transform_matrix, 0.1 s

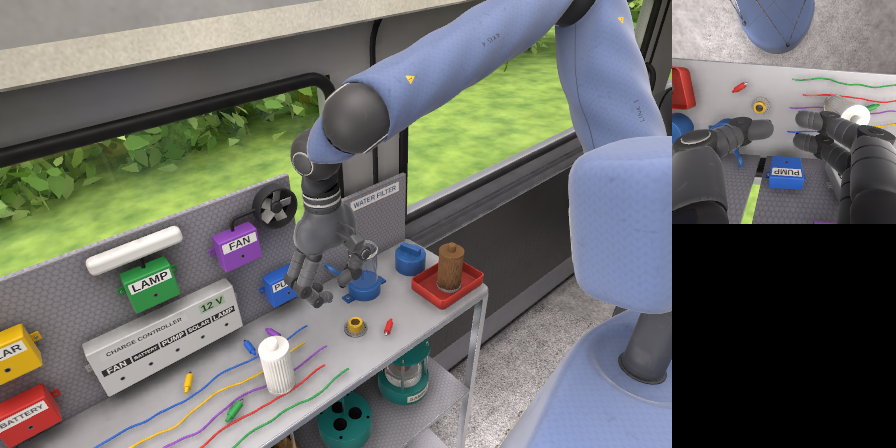R 483 107 162, 0 -1 -100, -1 100 -1, 24, tips 0 -24 159, 15 22 160, -15 22 160. Camera -15 420 676, 70 -47 -54, -59 -80 -7
matrix: -1.000 -0.008 -0.005 0.483 -0.008 1.000 -0.014 0.107 0.005 -0.013 -1.000 0.162; gripper: 0.024; thumb: 0.000 -0.024 0.159; index: 0.015 0.022 0.160; middle: -0.015 0.022 0.160

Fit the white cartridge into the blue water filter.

matrix: -1.000 -0.008 -0.002 0.485 -0.008 1.000 -0.004 0.162 0.002 -0.004 -1.000 0.161; index: 0.015 0.023 0.160; middle: -0.015 0.022 0.161
